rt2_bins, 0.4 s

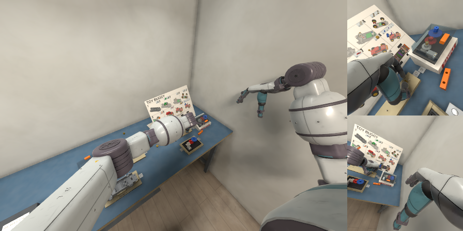R 522 -602 332, 0 0 -100, 100 0 0, 119, tips 21 -14 152, 30 130 154, 6 130 155. L 756 -343 17, 7 -2 -100, -98 21 -7, 5, tips 24 -40 134, 27 -76 136, 8 -54 93. Base. Camera 163 -28 708, 73 -25 -64, -33 -94 0

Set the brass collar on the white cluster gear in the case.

0 128 128 128 128 128 128 0 128 128 128 128 128 128 128 128 128 128 128 128 128 128 128 255 128 123 128 128 132 128 128 128 128 128 128 128
